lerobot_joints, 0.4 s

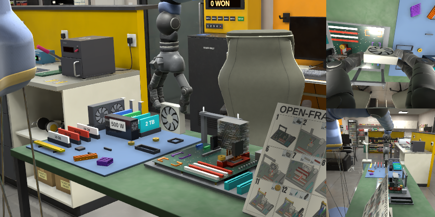R joints 88 70 -104 126 -77 -10 81, 545 -415 201, 1 1 -100, 43 90 1, 82, tips 0 -55 177, 15 45 178, -15 55 178. Torso joints 919. Base. Camera -962 -948 577, 91 34 -24, 34 -94 -4
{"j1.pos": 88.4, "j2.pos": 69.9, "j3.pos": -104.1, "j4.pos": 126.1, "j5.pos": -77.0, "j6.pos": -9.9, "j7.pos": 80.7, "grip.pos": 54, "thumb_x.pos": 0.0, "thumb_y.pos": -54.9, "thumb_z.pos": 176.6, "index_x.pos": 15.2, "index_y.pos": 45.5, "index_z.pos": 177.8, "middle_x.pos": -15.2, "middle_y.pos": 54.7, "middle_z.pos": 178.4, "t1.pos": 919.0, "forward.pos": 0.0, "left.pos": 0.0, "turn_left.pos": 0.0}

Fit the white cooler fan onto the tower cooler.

{"j1.pos": 90.1, "j2.pos": 80.9, "j3.pos": -101.3, "j4.pos": 126.3, "j5.pos": -80.9, "j6.pos": -6.8, "j7.pos": 70.5, "grip.pos": 46, "thumb_x.pos": 0.0, "thumb_y.pos": -52.3, "thumb_z.pos": 176.6, "index_x.pos": 15.2, "index_y.pos": 49.0, "index_z.pos": 178.1, "middle_x.pos": -15.2, "middle_y.pos": 49.2, "middle_z.pos": 177.9, "t1.pos": 919.0, "forward.pos": 0.0, "left.pos": 0.0, "turn_left.pos": 0.0}
